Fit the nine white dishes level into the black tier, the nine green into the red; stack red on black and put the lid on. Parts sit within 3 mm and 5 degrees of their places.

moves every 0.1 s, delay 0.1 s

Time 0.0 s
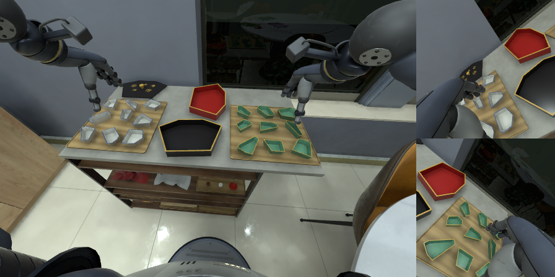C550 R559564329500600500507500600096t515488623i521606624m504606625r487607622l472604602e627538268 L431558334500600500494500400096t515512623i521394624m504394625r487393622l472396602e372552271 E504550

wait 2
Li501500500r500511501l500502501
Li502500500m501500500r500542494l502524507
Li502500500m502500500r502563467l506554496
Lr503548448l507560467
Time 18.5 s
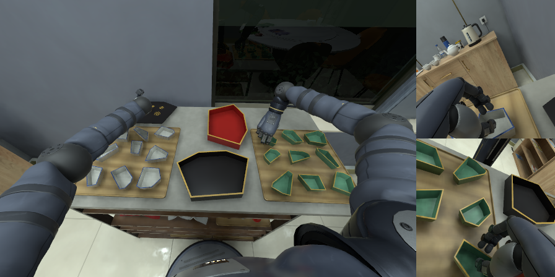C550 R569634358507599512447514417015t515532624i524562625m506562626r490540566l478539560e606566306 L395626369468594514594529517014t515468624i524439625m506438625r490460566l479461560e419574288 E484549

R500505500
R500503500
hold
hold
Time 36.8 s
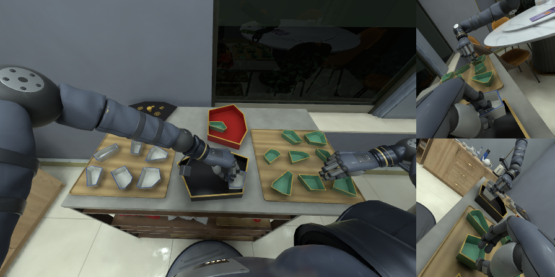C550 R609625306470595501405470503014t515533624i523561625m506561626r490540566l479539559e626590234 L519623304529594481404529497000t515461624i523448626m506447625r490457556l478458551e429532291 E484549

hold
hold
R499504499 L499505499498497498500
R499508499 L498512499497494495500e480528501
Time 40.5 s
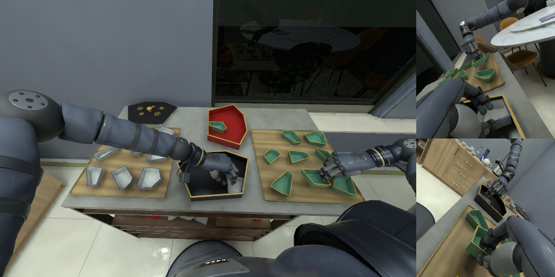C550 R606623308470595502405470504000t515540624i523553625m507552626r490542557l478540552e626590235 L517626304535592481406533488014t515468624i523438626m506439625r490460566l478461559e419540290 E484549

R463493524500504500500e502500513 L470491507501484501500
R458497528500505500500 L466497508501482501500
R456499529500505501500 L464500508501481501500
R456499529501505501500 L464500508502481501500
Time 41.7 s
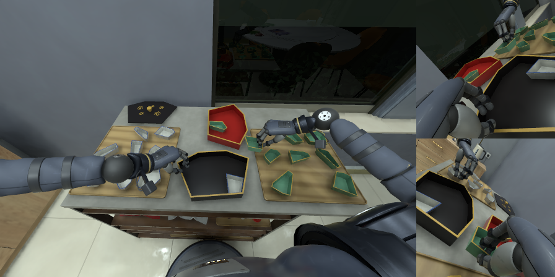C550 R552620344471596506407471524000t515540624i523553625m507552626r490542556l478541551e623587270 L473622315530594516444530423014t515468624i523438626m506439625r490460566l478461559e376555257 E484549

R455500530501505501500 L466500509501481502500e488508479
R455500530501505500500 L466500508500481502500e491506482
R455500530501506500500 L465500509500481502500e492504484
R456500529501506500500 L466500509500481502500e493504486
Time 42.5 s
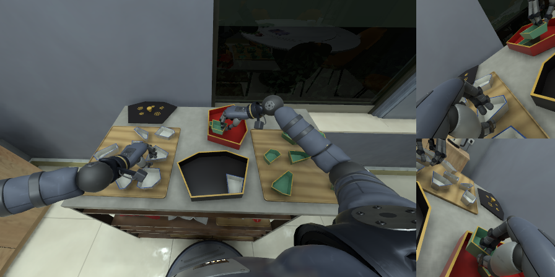C550 R518620366472596510411470536000t515540624i523553625m507552626r490542556l478541551e599599294 L441622324511595528494529404014t515468624i523438626m506439625r490460566l478461559e370559244 E484549

L467499509500481502500
R500500500501500501500 L466500509499481502500
R500500500 L466500510499480502500
L466500510499481502500e503498506
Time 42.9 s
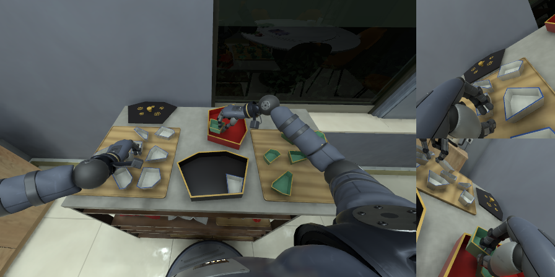C550 R517621367472595511412469536000t515540624i523553625m507552626r490542556l478541551e599599293 L426623328500596529521528406014t515468624i523438626m506439625r490460566l478461559e369560243 E484549

L466500510499481502500
L466499510498481502500
L466500510498481502500
L466500511499481502500
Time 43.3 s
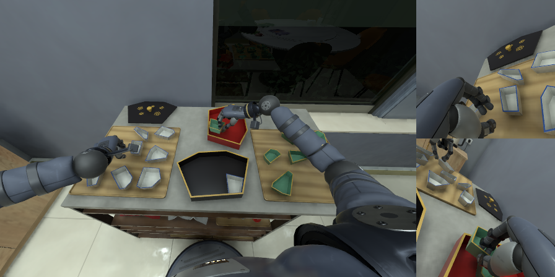C550 R517620367472595512412469536000t515540624i523553625m507552626r490542556l478541551e599599293 L410622332490596525547527416014t515468624i523438626m506439625r490460566l478461559e370560245 E484549

L466500511499481502500e505498511
L467500510498481501500
L472502508499484501500
Rt500514495m499493497r500501500 L478506506499488501500
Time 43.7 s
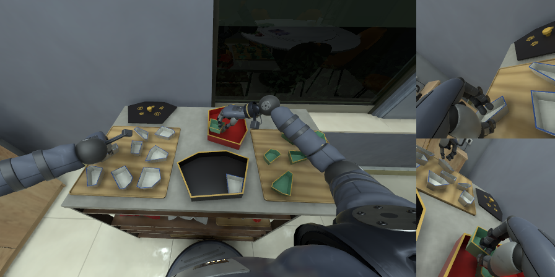C550 R517621367472595512412469536000t515540624i523553625m507552626r490542556l478541551e599599293 L395623336482596519568526432014t515468624i523438626m506439625r490460566l478461559e372560249 E484549

L488505504499493501500
hold
hold
L500499499
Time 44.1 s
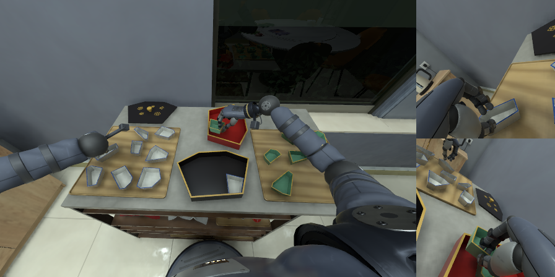C550 R517621367472595511412469536000t515540624i523553625m507552626r490543556l478541551e599599293 L391624337480597517574526438014t515468624i523438626m506439625r490460566l478461559e373561251 E484549

L500500499
R501505499504497503500 L499504500
R503512498507494505500 L499508500
R502518498505496504500 L500511499
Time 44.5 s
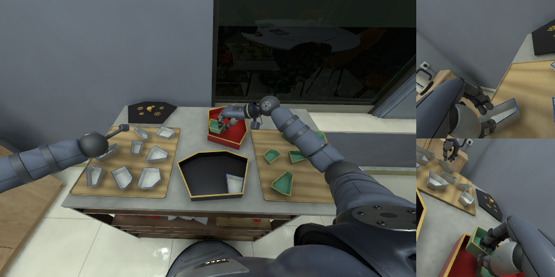C550 R517622366469594514412466532000t515540624i523553625m507552626r490543556l478541551e600601291 L390626337480596517574526438014t515468624i523438626m506439625r490460566l478461559e373561251 E484549

R500519499502498502500 L501513499
R499517500 L500514500
R499515500 L500513500
R499511500 L500510500
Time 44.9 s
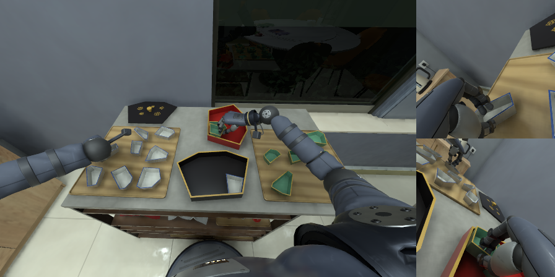C550 R517630366466593516412462529000t515540624i523553625m507552626r490543556l478541551e599604289 L390631337480596517574526438014t515468624i523438626m506439625r490460566l478461559e374564252 E484549

R500508500 L500508500e502502503
R500505500 L500506500e501500502
R499503500 L500503500e501500502
L500501500
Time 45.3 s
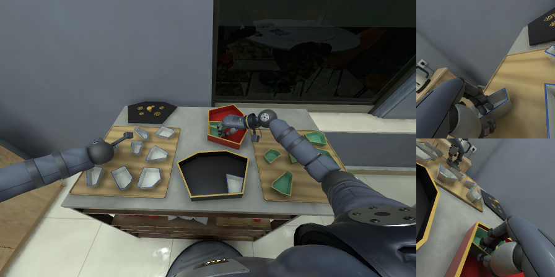C550 R517633366466593516412462529000t515540624i523553625m507552626r490543556l478541551e598605288 L390634337480596517574526438014t515468624i523438626m506439625r490460566l478461559e374565252 E484549

R500500500
Rt500510497i499495498m499494498 Lt500497500i500505499m500504500
Rt500503499i500498499m500498499 Lt500496500i500506499
Rt500499500i500501500m500501500 Lt500496500i500505500m500505500
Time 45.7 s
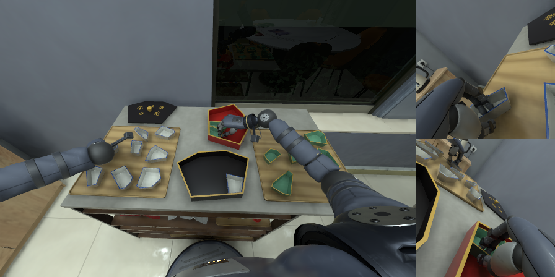C550 R517633366466593516412462529000t515539624i523553625m506552626r490543556l478541551e598605288 L390634337480596517574526438010t515466624i523441625m506441625r490460566l478461559e374565253 E484549

Rt500498500i500502500m500502500 Lt500496500i500504500m500505500
Rt500497500i500504500m500503500 Lt500496500i500504500m500505500
Rt500496500i500505500m500504500 Lt500496500i500505500m500505500
Rt500495500i500505500m500508499r500498503l500499501 Lt500499500i500501500m500501500
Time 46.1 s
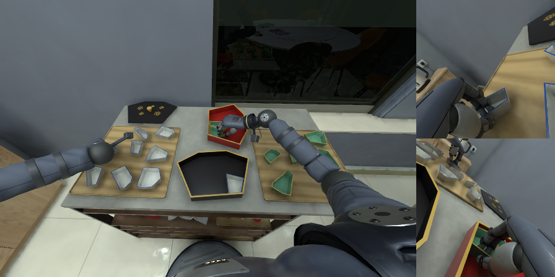C550 R517633366466593516412462529005t515536625i523557625m507555626r490543556l478541551e598605288 L390634337480596517574526438001t515462624i524446625m506446626r490460566l478461559e374564253 E484549

Rt500497500i500504500m500506499r500499503l501498505 Lt501493498i499502499m499503498r500500499l500500499
Rr500498507l500499504 Lt501488495i499504497m499505496r500500497l501500497
Rr500500504l500499503 Lt501486494i499506497m499506496
R500499500r500500503l500500502 L500498500t501487495i498507497m500507497r500500497l501499497
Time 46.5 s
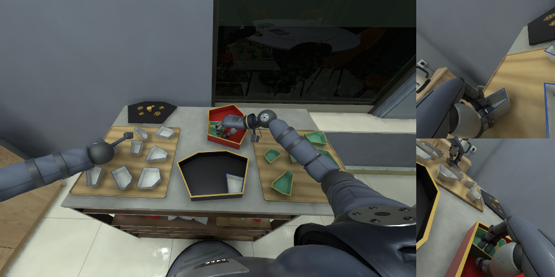C550 R517633366466593516412462529014t515532625i523561625m507562625r490541562l478540555e598605288 L390634337480596517574526438000t515461624i524446625m506447625r490460564l479461557e374565252 E484549

R500492500r500500502 L500490500i498507498r500500497
R501483500l501500502 L501480499r500500497l500500498
R503478498500501500500r500500502 L503474499500501500500r500500497l500500498
R508478496499503500500r500500502l500500502 L505474498500503500500
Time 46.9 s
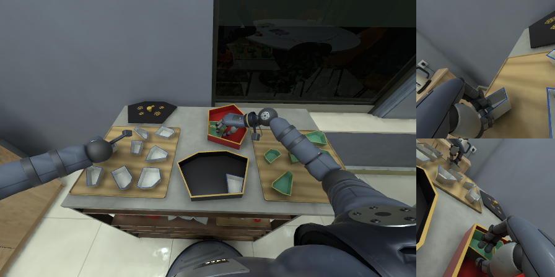C550 R517628366466593516412462529015t515532625i524561625m507562625r490541564l479539558e599603289 L391629337480596517574526438000t515461624i523447625m507448625r491460560l479460554e373562251 E484549

R520484491498506500500r500499501l500500502 L513481496500507500500r500499497l500499498
R532491486497509500500r500499501 L521491493500511500500e496493494
R542496482496512500500 L528497491500515500500e497494495
R548499479496514500500 L533499490500518500500r499499499l500499499
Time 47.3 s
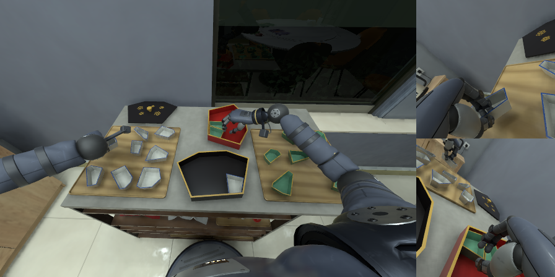C550 R528622362468593517416464540015t515532625i524562625m507562625r490540566l478539560e612597280 L398622335482596520565527429000t515461624i523447625m507448625r491459557l479459552e372559249 E484549

R549500478496515501500 L533500490500519500500
R548500479495515501500e534470461 L532500490500518500500
R544499480495513501500e522483460 L531500491500517500500r500499499
R543500481496513501500e509503457 L530500491500517500500
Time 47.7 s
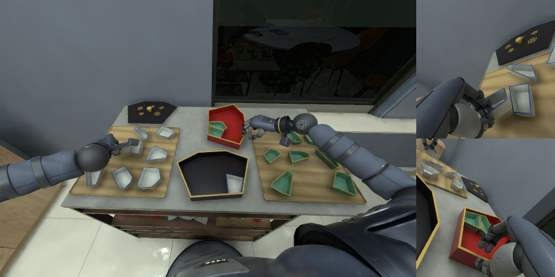C550 R549622353471594518427466560015t515532625i524561625m507562625r490540566l479539560e626586263 L412622331488596524543527414000t515461624i523447625m507448625r490458557l478458551e370559247 E484549

R546501481496514501500e501514453 L530500491500517499500
R550501479495514501500e499513452 L532500490500518499500
R552501478495515501500 L533500490500518500500
R552502478495516502500 L534500490500519500500
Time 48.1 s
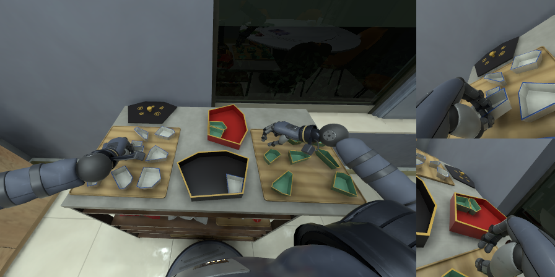C550 R570622344472594518442468575015t515532625i524561625m507562625r490540566l479539560e626591242 L427622327494596526518527405000t515461624i523447625m507448625r490458556l478458551e370559246 E484549

R552501478496515502500 L534500491500519500500
R552501478496515502500 L533500491500519499500e502496505
R547504480496514502500 L534500490500519499500
R538508483497511502500 L534499490500518500500
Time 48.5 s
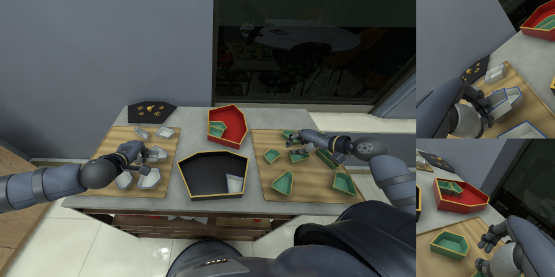C550 R592622335473594519462471588015t515532625i524561625m507562625r490540566l479539560e622594226 L442622323502596527491527404000t515461624i523447625m507448625r490458556l478458551e371558249 E484549

R525508489498507501500 L533500491500518500500
L533500491500519500500
R502501499499501500500 L533500491500519500500e507493514
L534500491499519499500
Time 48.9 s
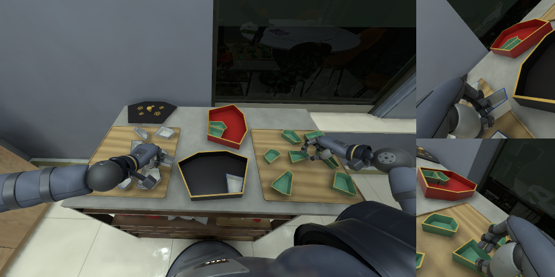C550 R601624331473594520471473592015t515532625i524561625m507562625r490540566l479539560e621595222 L457622319509596525464526410000t515461624i523447625m507448625r490458556l478458551e374557254 E484549

L534500491499519499500
L533500491500519500500
L533499491500518500500
L534500491500518499500
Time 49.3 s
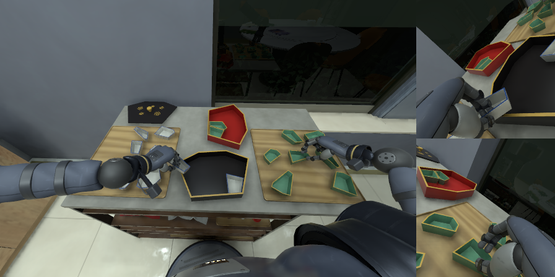C550 R601624331473594519471473592015t515532625i524562625m507562625r490540566l479539560e621595222 L472622315516597521440526424000t515461624i523447625m507448625r490458556l478458551e379554262 E484549

Re500500500 L534500491500519499500e519487523
L533500491500519500500
L534499491500518500500
L534499491500518500500
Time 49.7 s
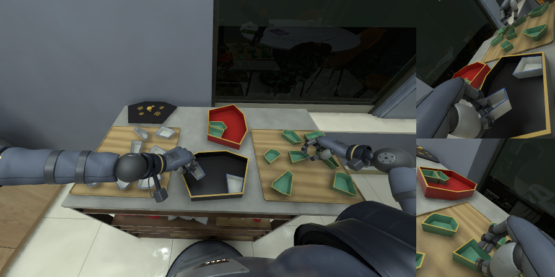C550 R601624331473594519471473592015t515532625i524562625m507562625r490540566l479539560e621595222 L487623311521597515421526444000t515461624i523447625m507448625r490458556l478458551e389548273 E484549

L534500491500519500500
L534500491500519500500
L530499492500517500500
R500500500 L524499493499513499500
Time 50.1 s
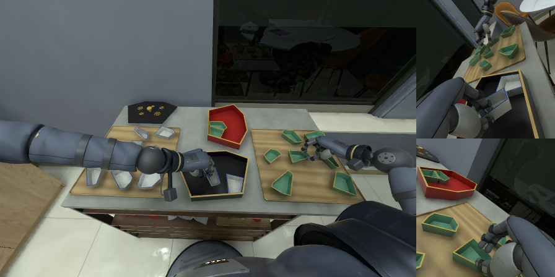C550 R601624331473594519471473592015t515532625i524562625m507562625r490540566l479539560e621595222 L503622307524597509409526469000t515461624i523447625m507448625r490458556l478458551e404539283 E484549

L515500496500508499500
L506500498500503500500
L500499499500501500500
L499499500
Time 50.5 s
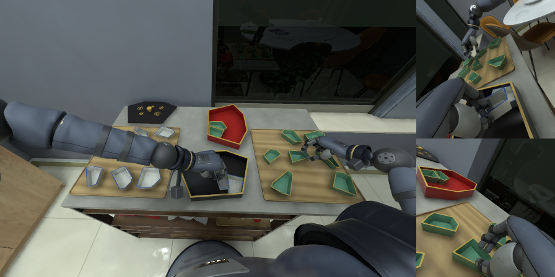C550 R601624331473594519471473592015t515532625i524562625m507562625r490540566l479539560e621595222 L508622305525597506406526478000t515461624i523447625m507448625r490458556l478458551e409537285 E484549

L500500500
R500502500 L499504500500501498500
R499506500 L498509501501502496500
R499510500 L497514501501502496500
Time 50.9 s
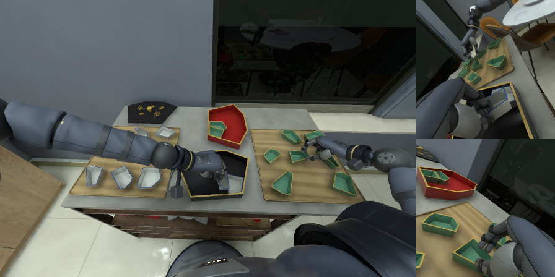C550 R600625331473594519471473592015t515532625i524562625m507562625r490540566l479539560e620595222 L508624305527596506406528479000t515461624i523447625m507448625r490458556l478458551e407541285 E484549

R499513500 L498518500
R500514500 L500518499
R500513500 L501515500
R500511500 L501511500
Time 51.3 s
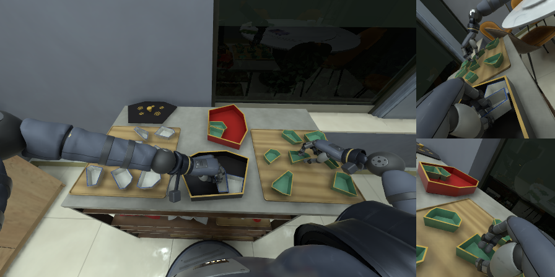C550 R600631331473594519471473592015t515532625i524562625m507562625r490540566l479539560e619597222 L508631305530595506407531481000t515461624i523447625m507448625r490458556l478458551e406549285 E484549

R500509500 L500509499
R500506500 L500506499
R500504500 L500504500
R500502500
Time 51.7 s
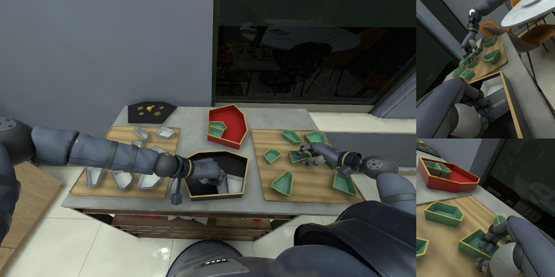C550 R600634331473594519471473592015t515532625i524562625m507562625r490540566l479539560e618598222 L508635305530595506407531481000t515461624i523447625m507448625r490458556l478458551e406552285 E484549

R500501500
Rt500502500m500499500 Lt501488496r500499500
Rt500506500i500496500m500495500 Lt500494498i500503499m499503498
Lt500501500i500499500m500499500r500501500
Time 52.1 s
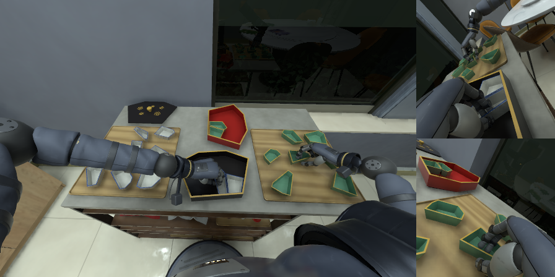C550 R600635331473594519471473592013t515533625i524561625m507561625r490540566l479539560e618598222 L508635305530595506407530481000t515461624i523447625m507448625r490457556l478458551e406552285 E484549

Rt500506500i500495500m500495500 Lt500501500i500498500m500498500r500501500
Rt500505500i500495500m500495500 Lt500502500i500497500m500497500
Rt500505500i500495500m500495500 Lt500503500i500496500m500496500
Rt500502500i500495500m500499500 Lt500505500i500494500m500493500r500501502l500501501
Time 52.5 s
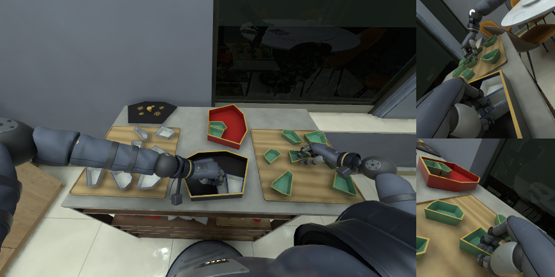C550 R600635331473594519471473592001t515539625i524556626m507555626r490540566l479539560e618598222 L508635305530595506407530481004t515463624i524444625m506445625r490458556l478458551e406552285 E484549

Rt501507498i499498499m499497498l500500499 Lt500503500r500501504l501503503
Rt501512495i499496498m499495497r500500497l500500498 Lt500502500l500502505
Rt502517493i498494497m499493496l501500497 Lr500501506l500501503
Rr500500497 Ll500500502
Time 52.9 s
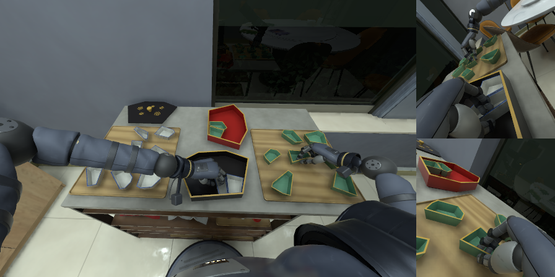C550 R600635331473594519471473592000t515541625i524555626m506554626r490540564l478539558e618598222 L508635305530595506407530481013t515467624i524439625m506439625r490459560l478461555e406552285 E484549

Ri498493497m500492496r500500497l501501497 Lr500500504l501500502
Rt502515495r500500497 Lr500500502
Rr500500497l500500498 Lr500500502l500500502
Rm499493497r500500497l500500498 Ll500500502
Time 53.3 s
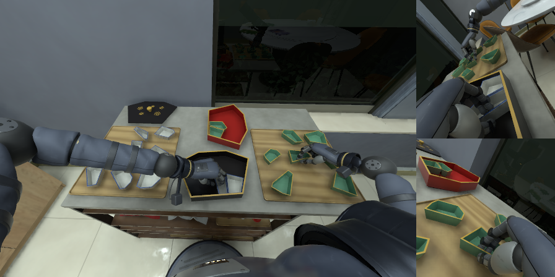C550 R600635331473594519471473592000t515541624i523555625m507554625r490540561l479540555e618598222 L508635305530595506407530481013t515467624i524439625m506438625r490460565l479461557e406552285 E484549

hold
R500493499t501515494r500501498l500501498 L500495499
R500484499 L500487499
R498476500500499500500e508489501 L499480500
